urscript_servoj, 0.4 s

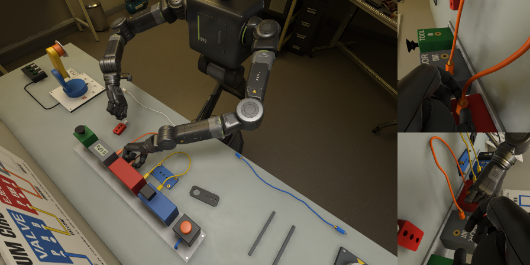R joints 60 48 -66 99 72 -37 -61, 569 -148 105, 71 1 -71, 0 100 1, 15, tips 18 26 107, 17 68 108, 6 43 74, -10 40 66, -21 39 59. L joints 70 26 -87 69 70 -19 -58, 665 55 44, 76 3 -65, -3 100 0, 1, tips 19 -36 105, 19 -61 109, 7 -45 63, -10 -43 56, -22 -42 51. Torso joints 329. Base. Camera 754 505 796, -43 -37 -82, -64 77 -1
servoj([1.0462, 0.8437, -1.1580, 1.7220, 1.2618, -0.6384, -1.0703]) # right
rq_move(214) # right
set_thumb([0.018, 0.026, 0.107]) # right
set_index([0.017, 0.068, 0.108]) # right
set_middle([0.006, 0.043, 0.074]) # right
set_ring([-0.010, 0.040, 0.066]) # right
set_little([-0.021, 0.039, 0.059]) # right
servoj([1.2231, 0.4524, -1.5178, 1.2068, 1.2211, -0.3296, -1.0124]) # left
rq_move(251) # left
set_thumb([0.019, -0.036, 0.105]) # left
set_index([0.019, -0.061, 0.109]) # left
set_middle([0.007, -0.045, 0.063]) # left
set_ring([-0.010, -0.043, 0.056]) # left
set_little([-0.022, -0.042, 0.051]) # left
set_torso([0.329])
set_base([0.000, 0.000, 0.0000])

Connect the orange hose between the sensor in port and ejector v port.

servoj([1.0465, 0.8419, -1.1584, 1.7188, 1.2636, -0.6383, -1.0726]) # right
rq_move(215) # right
set_index([0.017, 0.069, 0.108]) # right
set_little([-0.021, 0.038, 0.059]) # right
servoj([1.2331, 0.4483, -1.5200, 1.1842, 1.2551, -0.3278, -1.0415]) # left
rq_move(255) # left
set_thumb([0.019, -0.057, 0.092]) # left
set_index([0.023, -0.036, 0.091]) # left
set_base([0.000, 0.000, -0.0001])
